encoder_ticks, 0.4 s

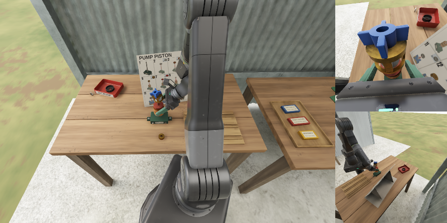R joints -30 43 98 59 56 49, 350 308 931, -33 63 -71, 89 46 0, 79. Torso joints 508. Base. Head 26 51. Camera -100 35 1544, 56 28 -78, 44 -90 0
1711,2536,3168,2720,2680,2610,79,508,0,0,2048,2345,2629

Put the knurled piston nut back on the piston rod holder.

1705,2452,3164,2676,2725,2700,79,508,0,0,2048,2344,2629
